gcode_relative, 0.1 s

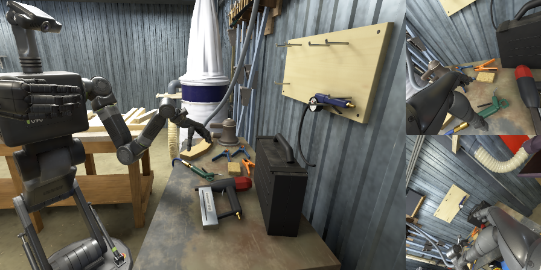R 467 -71 460, -26 97 -3, 96 25 -14, 96, tips 15 -12 123, 21 106 124, 4 106 125, -13 107 122, -28 104 102. L 440 452 155, 25 4 -97, -23 -97 -10, 96, tips 15 12 123, 21 -106 124, 4 -106 125, -13 -107 122, -28 -104 102. Camera 1043 -242 522, -61 72 -33, 76 64 0

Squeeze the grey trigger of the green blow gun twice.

T2 G91 G1 X-2.6 Y0.4 Z-4.0 A-1.2 B0.0 C0.6 S96.0
